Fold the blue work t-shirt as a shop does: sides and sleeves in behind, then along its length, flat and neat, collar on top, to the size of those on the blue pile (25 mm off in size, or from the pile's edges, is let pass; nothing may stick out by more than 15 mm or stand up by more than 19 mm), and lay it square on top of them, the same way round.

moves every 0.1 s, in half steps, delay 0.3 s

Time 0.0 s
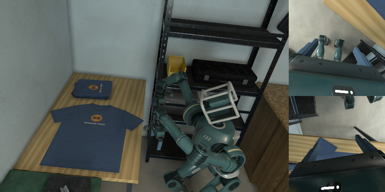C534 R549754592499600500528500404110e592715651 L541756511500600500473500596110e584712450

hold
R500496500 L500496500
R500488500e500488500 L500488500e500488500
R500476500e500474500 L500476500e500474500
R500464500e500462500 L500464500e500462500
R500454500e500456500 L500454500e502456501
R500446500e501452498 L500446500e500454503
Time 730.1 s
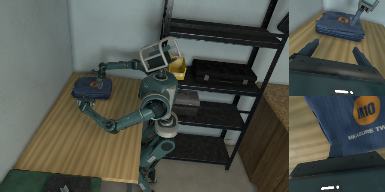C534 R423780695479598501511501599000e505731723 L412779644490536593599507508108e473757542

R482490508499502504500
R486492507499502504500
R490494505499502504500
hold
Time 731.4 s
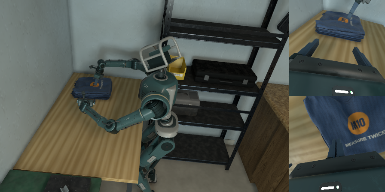C534 R417776700472596501516503599010e504731723 L412779644490536593599507508108e473757542

R470498548498512514500
R467496548498514517513
R465496549497514519500
R467498548497514519512
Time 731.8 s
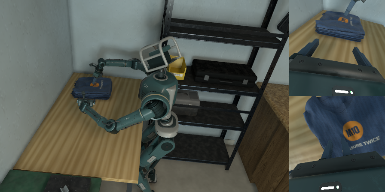C534 R411775708463593502522506597034e505731723 L412779644490536593599507508108e473757542

R465498549498512517500
R465500547497512516512
R465502547496514517500
R465502547496514517511e491500495
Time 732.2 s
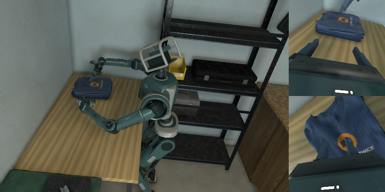C534 R403774719451587505531512594054e505732723 L412779644490536593599507508108e473757542

R464502548496514517500
R464502548497514519510
R465506547496514517500
R465506547496514517508
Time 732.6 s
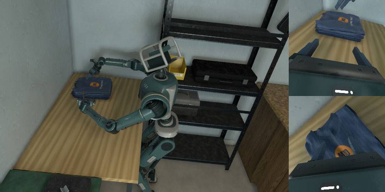C534 R397774728443582507537519591074e503732722 L412779644490536593599507508108e473757542

R467506545496514517500
R469508542497512516505
R473508538497512513500
R477506533498510511503
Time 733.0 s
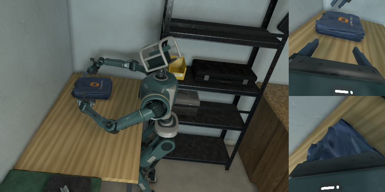C534 R389776738434574510544527586091e499734718 L412779644490536593599507508108e473757542

R482504524498508509500
R487502515498506506500
R493500508
hold
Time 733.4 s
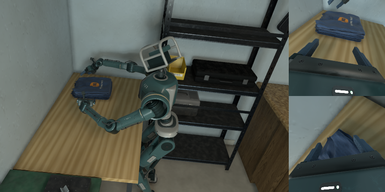C534 R384777746428568514547533582099e494735714 L412779644490536593599507508108e473757542

R499500502502500501500
R500500500
hold
hold
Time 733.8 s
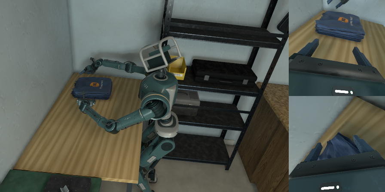C534 R382777747427567515548535580099e493735712 L412779644490536593599507508108e473757542

R500502500
R498506499497500500500
R497508497
R497510497497498500500
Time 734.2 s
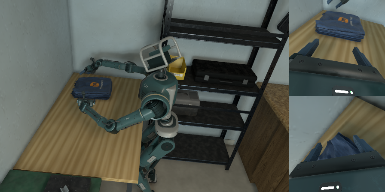C534 R382777747427567515548535580099e493735713 L412779644490536593599507508108e473757542

R495512496497498500500
R495514496497498500500
R495516496
R497516497
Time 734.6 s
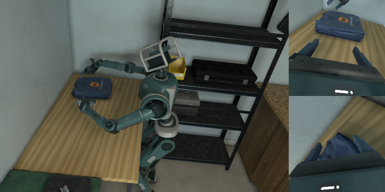C534 R382780747427567513547536580099e491736711 L412779644490536593599507508108e473757542

R498514496
R498512499
R498510499
R498506499
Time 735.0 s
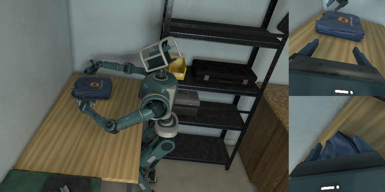C534 R381783746427567512547537580099e490736709 L412779644490536593599507508108e473757542

R500504497
hold
R500502497
R500502494
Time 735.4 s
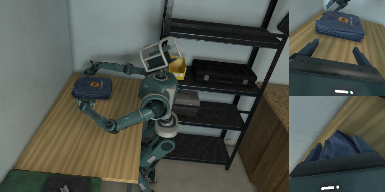C534 R381785745427567512547537580099e489737708 L412779644490536593599507508108e473757542

R501502493
R501504493
R501504490
R499504489
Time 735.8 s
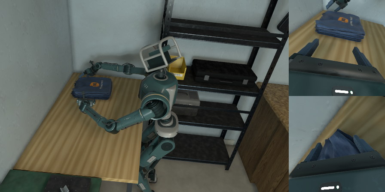C534 R381785744427567512547537580099e490738708 L412779644490536593599507508108e473757542

R499502492
R499502492
R501502490
R499504489
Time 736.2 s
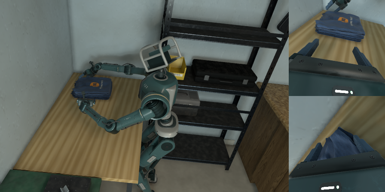C534 R381786742427567512547537580099e491738709 L412779644490536593599507508108e473757542

R499506492
R498508493
R500508497
R501506498
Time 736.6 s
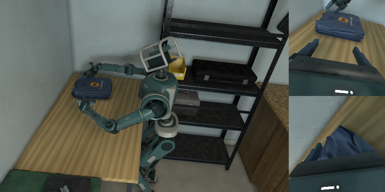C534 R381786740427567512547537580099e492739709 L412779644490536593599507508108e473757542

R501506498
hold
R500506497
hold
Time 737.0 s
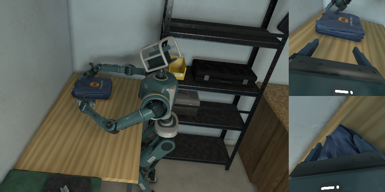C534 R381787740427567512547537580099e492740709 L412779644490536593599507508108e473757542

R501506496
R500506494
R501506493
R499506492
R499506492
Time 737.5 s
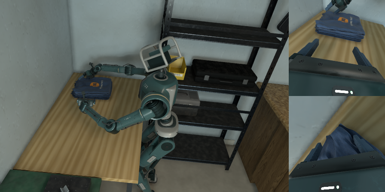C534 R381787740427567513547536580099e492740709 L412779644490536593599507508108e473757542

R501504490
R501504490
R499506492
R499506492
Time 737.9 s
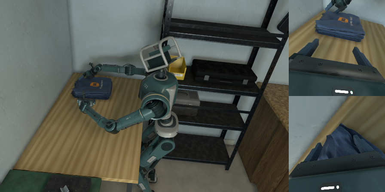C534 R381787739427567513547536580099e493740710 L412779644490536593599507508108e473757542

hold
R501506493
hold
hold
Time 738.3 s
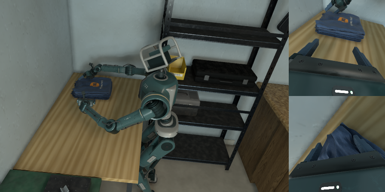C534 R381787738427567513547536580099e493740710 L412779644490536593599507508108e473757542

hold
R500504494
R501504493
R501504493
R500504494
R501502496
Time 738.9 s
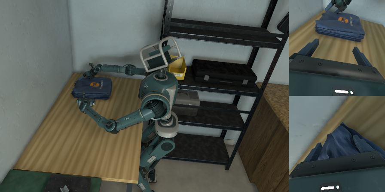C534 R381787737427567513547536580099e493740711 L412779644490536593599507508108e473757542

R500498497
R500494500
R499488502
R501484508
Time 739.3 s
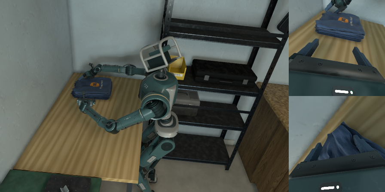C534 R381787737427567512547537580099e494740711 L412779644490536593599507508108e473757542

R502482513
R502480513
R501480511
R502478504
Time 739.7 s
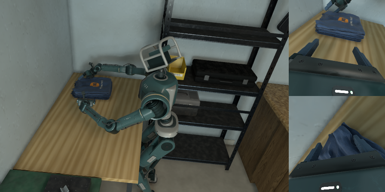C534 R381785738427567512547537580099e494739712 L412779644490536593599507508108e473757542

R504478498
R505478494
R506482490
R506490484
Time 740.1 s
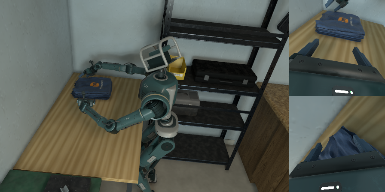C534 R382780739427567512547537580099e495738713 L412779644490536593599507508108e473757542

R507496480
R505500475e514496512
R505502475
R504504480
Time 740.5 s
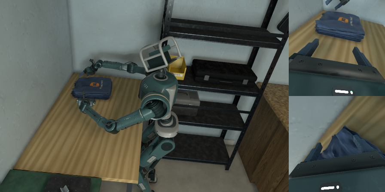C534 R383777737427567512547537580099e497737716 L412779644490536593599507508108e473757542

R505510485
R502512491
R501512496
R501512498
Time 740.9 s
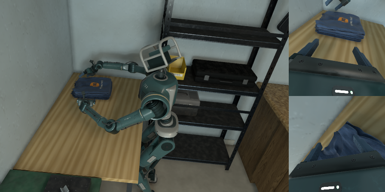C534 R384778732427567512547537580099e499737717 L412779644490536593599507508108e473757542

R500510500
R500506500
R500504500
R500506500
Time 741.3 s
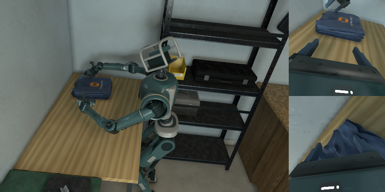C534 R384780731427567512547537580099e499738717 L412779644490536593599507508108e473757542

R500508500
R500508500
R500508503
R499508504
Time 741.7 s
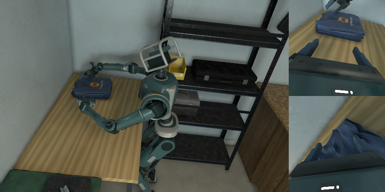C534 R384781731427567512547537580099e499739717 L412779644490536593599507508108e473757542

R499508507
R501506508
R499502510
R499500510
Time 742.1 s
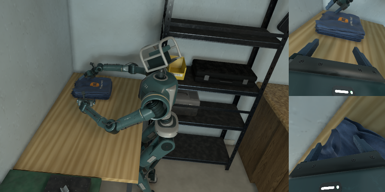C534 R384783732427567512547537580099e499739716 L412779644490536593599507508108e473757542

R498500511
R500500513
R501500511
R501500508
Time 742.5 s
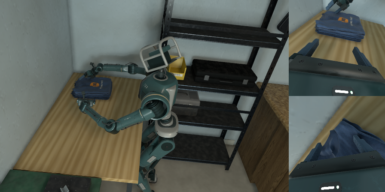C534 R384784734427567512547537580099e498739716 L412779644490536593599507508108e473757542

R499500507
R498500506
R499500504
R500496503
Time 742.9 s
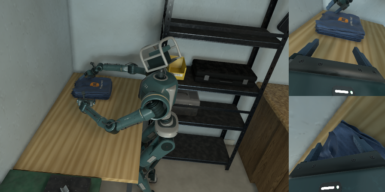C534 R384784736427567512547537580099e498739715 L412779644490536593599507508108e473757542

R502492501
R502486501
R500482500
R502476501
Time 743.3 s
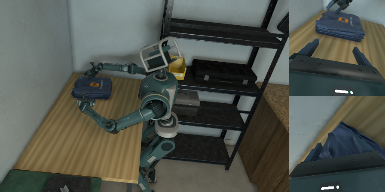C534 R384783737427567512547537580099e498739716 L412779644490536593599507508108e473757542

R505474504498502499497
R508474507494504498500
R512476508490504494500
R516480512487506491500
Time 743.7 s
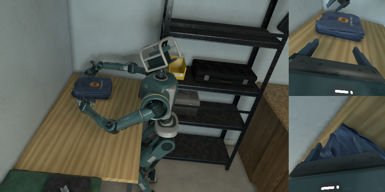C534 R384778737427567512547537580096e499737717 L412779644490536593599507508108e473757542

R518484513485508490496
R519488511484510491500
R518492510485508490500
R518494510487508491500
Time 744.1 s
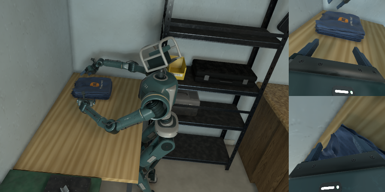C534 R387774739431572509553541574092e499734718 L412779644490536593599507508108e473757542

R515494510488508490497
R515498510489508491500
R513498506491508492500
R509500505492506493500
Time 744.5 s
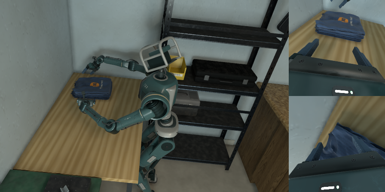C534 R391773741436577506559545567089e498732718 L412779644490536593599507508108e473757542

R506498505495504496500
hold
hold
hold
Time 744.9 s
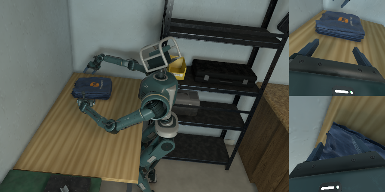C534 R393772743441580504565545561089e497731718 L412779644490536593599507508108e473757542

R504502501497502497497
R509502502495504496500
R514500502494508495500
R519498503492510493495
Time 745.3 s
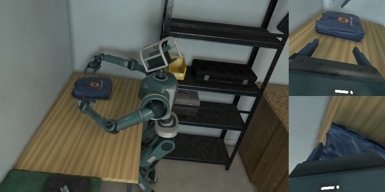C534 R394772743442581503567545559086e497731718 L412779644490536593599507508108e473757542

R525500505491514489500
R526502507489516488496
R528502508489516488500
R529502506489518488497
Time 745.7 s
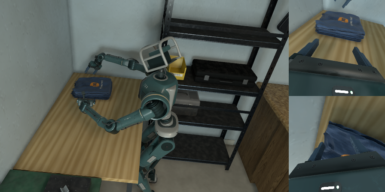C534 R397772744446584503572545552081e499730719 L412779644490536593599507508108e473757542

R529502506488518487500
R529504506489518485496
R529504506490518487500
R527506505490518487497
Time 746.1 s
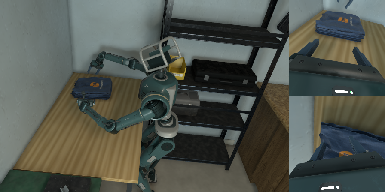C534 R403773746454589502582541539074e500729720 L412779644490536593599507508108e473757542

R527508505492520485500
R526510504492520485497
R526510504493518486500
R523510504495518485500
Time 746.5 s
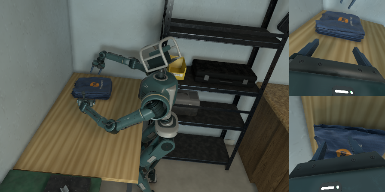C534 R410774747465594501592534522064e500728720 L412779644490536593599507508108e473757542

R521512503495518485500
R517516499495518485496
R516522500495516485500
R511526499498514487500
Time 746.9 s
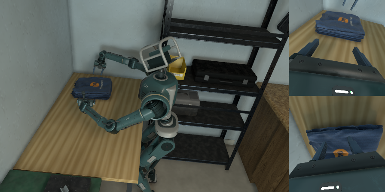C534 R414777747474597501596526510064e498728719 L412779644490536593599507508108e473757542

R508526499498510490500
R506524500498506493500
R501518498500504494500
R500512500
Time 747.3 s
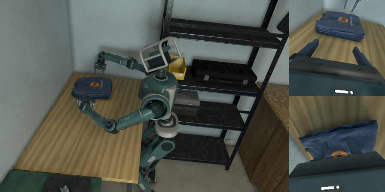C534 R417782747483599500599517500060e495728716 L412779644490536593599507508108e473757542

R500506500
R502506501
R500506500
R500508500
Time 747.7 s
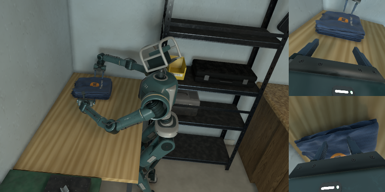C534 R417785747486599500599514498060e493729714 L412779644490536593599507508108e473757542

R500510500
R500514500
R500514500
R500514500
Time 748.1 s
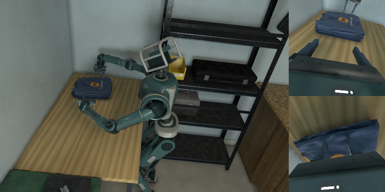C534 R417786747486599501599514498060e493729714 L412779644490536593599507508108e473757542

R500512500
R500512500500500500497
R500512500
R500510500
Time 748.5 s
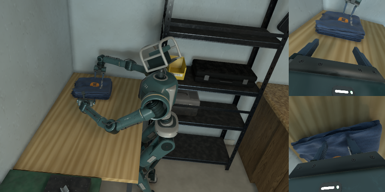C534 R417789747486599501599514498060e492730713 L412779644490536593599507508108e473757542

R500508500
hold
R500500500
R500494500500500500503
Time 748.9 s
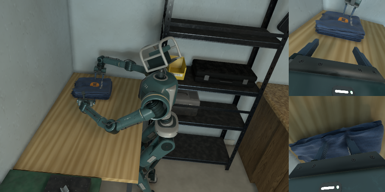C534 R417791747486599500599514498057e492731713 L412779644490536593599507508108e473757542

R500488500
R500482500
R500478500
R500474500500500500497
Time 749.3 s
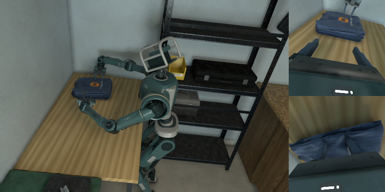C534 R417790747486599501599514498060e492731713 L412779644490536593599507508108e473757542

R500472500
R501470498
R504472498499500502500e514488515
R504474498e518488516
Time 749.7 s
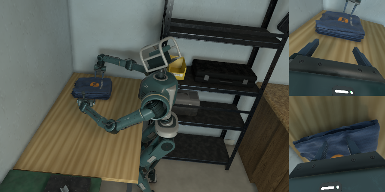C534 R417784747486599501599514498057e493729714 L412779644490536593599507508108e473757542

R504476498500500503500e517490514 Le498496499
R503480497502500501503
R504484498
R504492498
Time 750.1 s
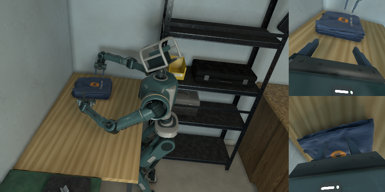C534 R418779747485599500599515498057e496727718 L412779644490536593599507508108e473757542

R501496498499500502500
hold
hold
hold
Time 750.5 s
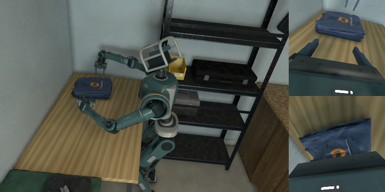C534 R419777747484599501599516498060e497726719 L412779644490536593599507508108e473757542

R498496499500500500503
R494492495500500503512 L500498497
R491484489 L501496496497500500500
R490480487500498503512 L502494494
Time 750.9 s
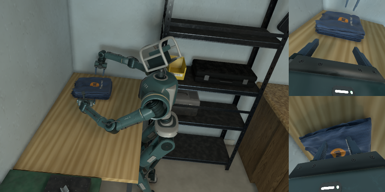C534 R418776746484599500599516498067e498726719 L412779644490536593599507508108e473757542

R486474483500496506500 L501492493497500500500
R486472483499498507514 L501492490496500499500
R484468481501498508500 L502488491494500500500
R484466481501496508511 L503486490494500500500
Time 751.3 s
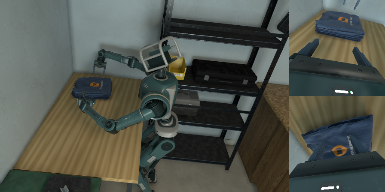C534 R416772743480598500598520499088e498726719 L412777642490538592599507508108e472756540

R483462483501496508500 L502484489494500500500
R482460484499498507506 L502482489493500499500
R483460486499498507500 L503478490493500499500
R485462490499498507500 L503478487493498499500
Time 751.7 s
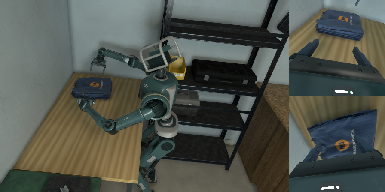C534 R413765740475597500597525501103e499724720 L413775640490541591599507508108e471754537

R487460494501498508500 L503474487493498499500
R487460497501498508500 L503474487490500499500
R487458497499498507500 L503472487490500499500
R487458500499498507500 L503468487490500499500
